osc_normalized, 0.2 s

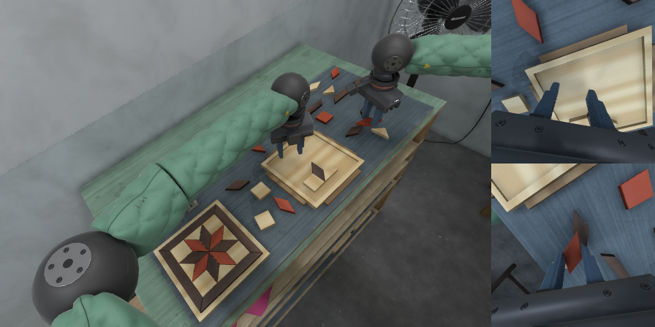R 583 -559 80, 0 0 -100, 94 -33 0, 28. L 689 -318 73, -1 0 -100, -58 -82 0, 45. Camera 381 62 668, 50 -35 -79, -70 -70 -13

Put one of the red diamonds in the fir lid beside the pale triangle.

[0.018, 0.274, 0.001, -0.003, 0.001, -0.150, 0.66, 0.175, 0.032, 0.003, 0.003, 0.005, 0.111, 0.18]
